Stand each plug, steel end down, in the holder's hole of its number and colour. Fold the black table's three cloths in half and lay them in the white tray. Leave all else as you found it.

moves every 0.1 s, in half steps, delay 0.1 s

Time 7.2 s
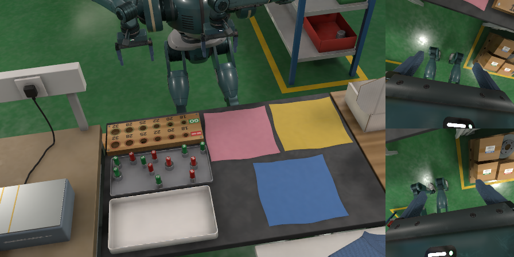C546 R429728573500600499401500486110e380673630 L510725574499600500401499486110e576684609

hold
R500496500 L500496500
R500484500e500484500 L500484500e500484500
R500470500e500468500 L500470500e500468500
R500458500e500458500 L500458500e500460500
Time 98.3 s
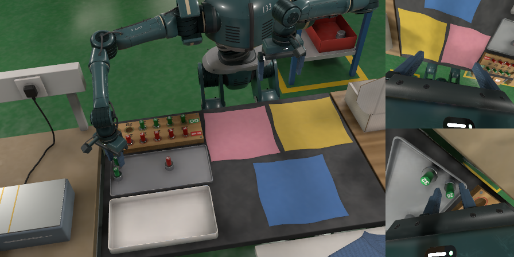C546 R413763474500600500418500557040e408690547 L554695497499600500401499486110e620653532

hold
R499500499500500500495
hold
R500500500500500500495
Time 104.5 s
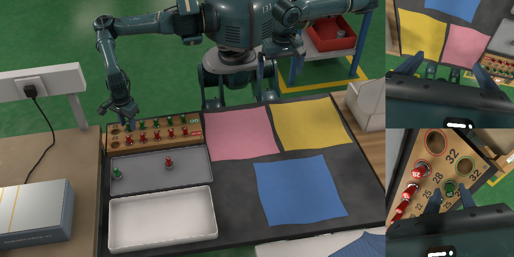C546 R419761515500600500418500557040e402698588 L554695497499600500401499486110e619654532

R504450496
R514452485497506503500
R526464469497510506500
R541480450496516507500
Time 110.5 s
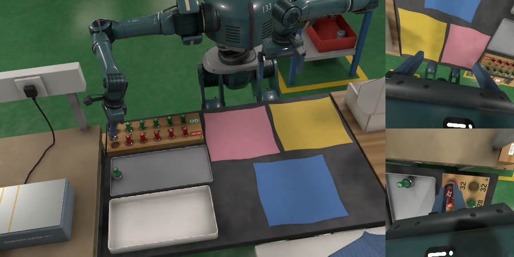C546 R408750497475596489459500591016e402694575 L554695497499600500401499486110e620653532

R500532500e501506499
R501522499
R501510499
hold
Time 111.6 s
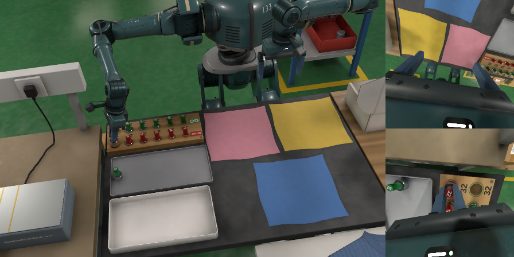C546 R407757497475596489459500591016e402694574 L554695497499600500401499486110e619653532

R500508500
R500510500
R500510500
R500510500
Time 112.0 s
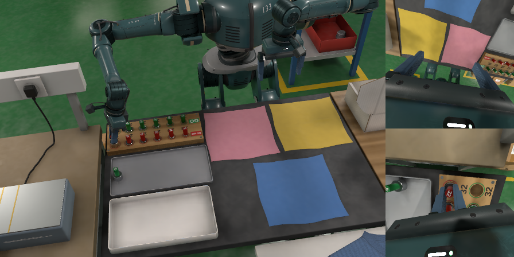C546 R407759497475596489459500591016e402694574 L554695497499600500401499486110e619654532

R501510501
R501510501
R500508500
R500506500
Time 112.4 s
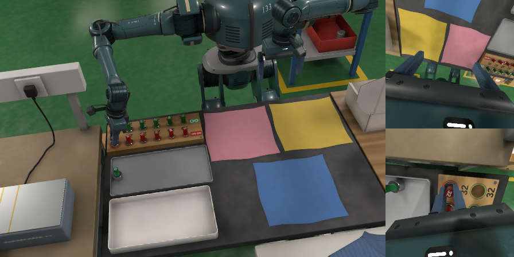C546 R407761497475596489459500591016e402694574 L554695497499600500401499486110e619654532

R500504500
hold
hold
R500502500500500500524
hold
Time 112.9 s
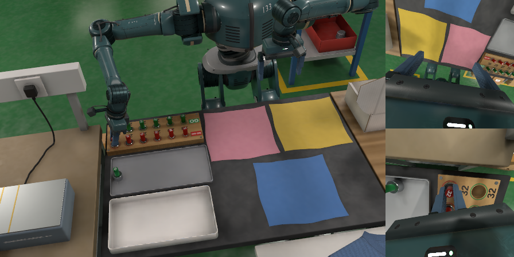C546 R407762497475596489459500591016e402694574 L554695497499600500401499486110e619653532

hold
hold
hold
hold
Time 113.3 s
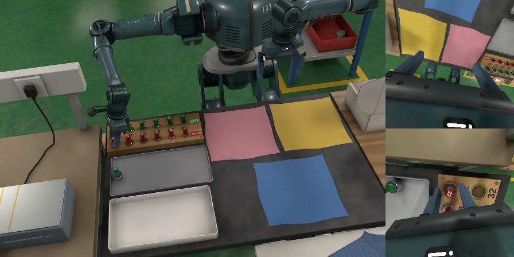C546 R407762497475596489459500591040e402694574 L554695497499600500401499486110e619654532

R500494500
R500486500
R500472500
R500456500
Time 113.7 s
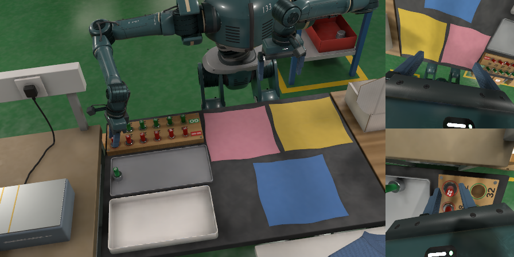C546 R407760497475596489459500591040e402694574 L554695497499600500401499486110e619654532

R501450490
R505458474
R510470452
R513486430499500501500
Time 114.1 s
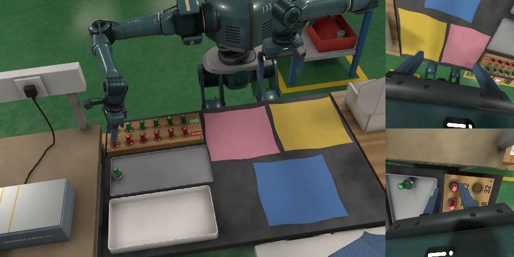C546 R408751493475596489459500591040e402693573 L554695497499600500401499486110e619654532

R517498417
R518502410500500503500
R517502412e531474411
R518504416499500501500e535476418
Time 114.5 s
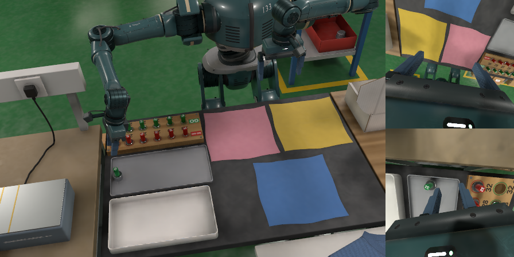C546 R411750474474596489459499591040e405689555 L554695497499600500401499486110e619653532

R513512433
R508520456
R503530479
R501534493
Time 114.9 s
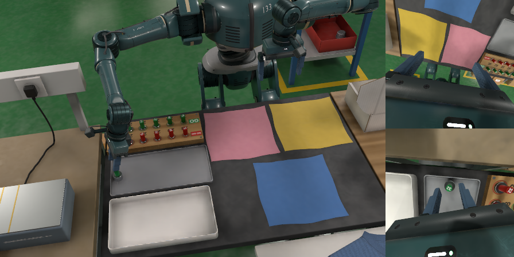C546 R414753462473596489460500591040e412686540 L554695497499600500401499486110e620654532

R500536500
R500536500
R500530500
R500522500
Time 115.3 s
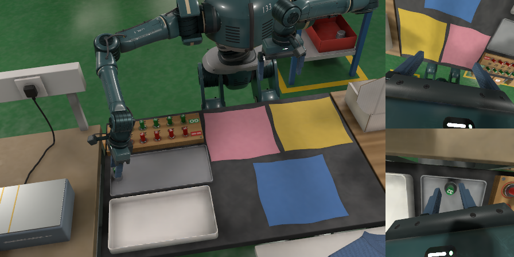C546 R414761461473596488460500591040e413688538 L554695497499600500401499486110e619654532

R500512500
hold
hold
hold
hold
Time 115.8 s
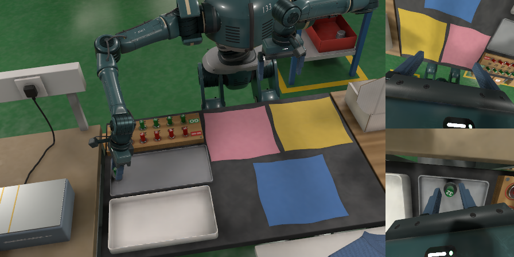C546 R414763461473596488459500591040e413689538 L554695497499600500401499486110e619654532

R500500500500500500495
hold
R500500500500500500495
R500500500500500500495
R500500500500500500495
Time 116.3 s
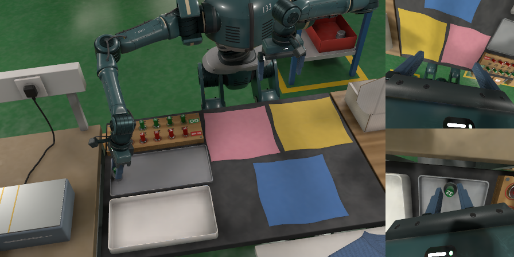C546 R414763461473596488459500591030e413689538 L554695497499600500401499486110e619654532

R500500500500500500495
R500500500500500500495
R500500500500500500495
R500500500500500500495
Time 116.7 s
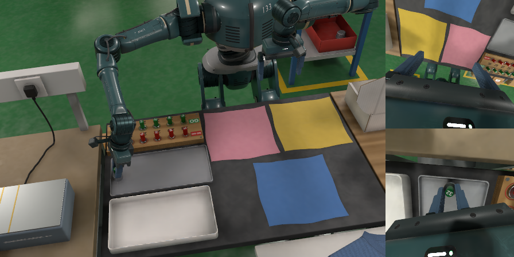C546 R414763461473596488459500591020e413689538 L554695497499600500401499486110e619654532

R500500500500500500495
R500500500500500500495
R500500500500500500495
hold
R500500500500500500495
R500498500
R500490500500500500504
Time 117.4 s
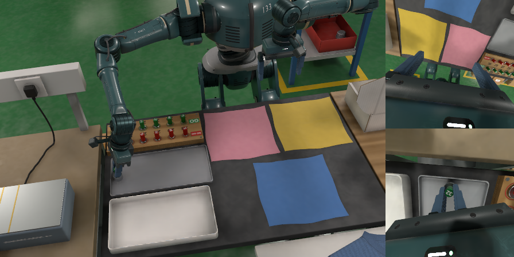C546 R414763461473596488459500591016e413689538 L554695497499600500401499486110e619654532

R500478500
R500458500
R500444500
R500440506
